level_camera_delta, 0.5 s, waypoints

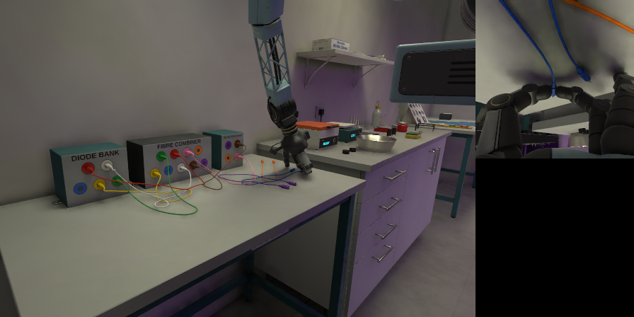R 272 314 1101, 40 90 16, -21 -8 97, 5, tips 0 -17 158, 30 112 167, 0 11 160, -30 109 169. Camera 330, 0 24 97, 100 -2 0

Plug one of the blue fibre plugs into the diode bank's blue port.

R548486417506512501495t500510494i500484508m500484490r500490505
